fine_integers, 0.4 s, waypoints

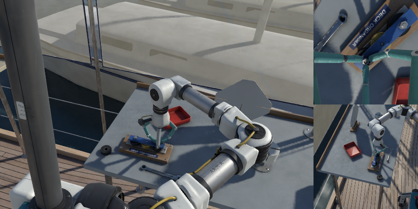R 538 -110 32, 0 0 -100, 98 22 0, 16, tips 0 -14 168, 13 7 168, -12 7 166. Camera -216 -291 855, 77 20 -61, 28 -96 4
53832,-10958,3214,-19651,-24468,-17,1595,0,-1447,16771,1319,661,16840,-1194,710,16645

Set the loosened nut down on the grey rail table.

53872,-10970,3140,-29248,-11322,-20,2180,0,-1595,16717,1477,912,16721,-1444,864,16746
